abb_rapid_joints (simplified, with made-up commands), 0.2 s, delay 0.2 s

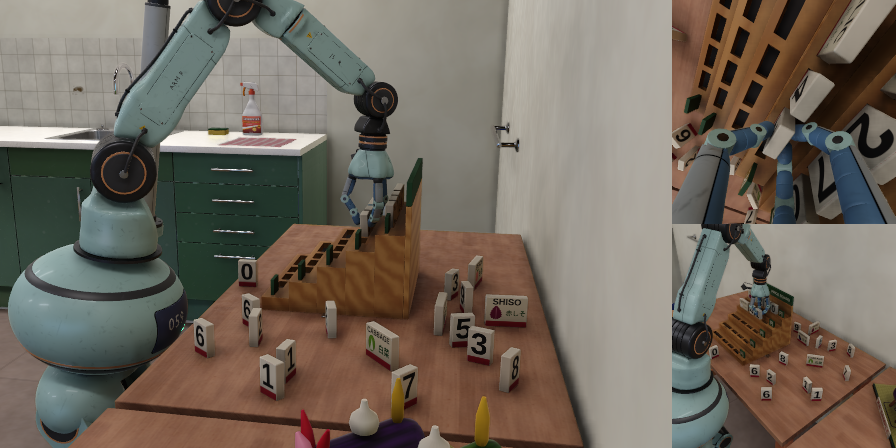R joints -27 21 101 -5 53 30, 415 214 988, -4 -3 -100, 100 0 -4, 17, tips 0 -21 147, 12 8 145, -12 8 146. Torso joints 275. Base. Camera 613 -1229 1333, -18 96 -24, 98 18 0
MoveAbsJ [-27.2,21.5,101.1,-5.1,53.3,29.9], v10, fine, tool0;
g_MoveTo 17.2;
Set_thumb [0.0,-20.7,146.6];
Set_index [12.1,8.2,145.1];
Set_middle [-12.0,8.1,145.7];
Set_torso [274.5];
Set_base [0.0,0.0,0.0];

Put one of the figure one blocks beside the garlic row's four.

MoveAbsJ [-27.2,21.4,101.2,-5.0,53.2,29.9], v10, fine, tool0;
g_MoveTo 42.6;
Set_thumb [0.0,-32.6,147.0];
Set_index [25.0,15.2,146.1];
Set_middle [-25.6,15.3,146.2];
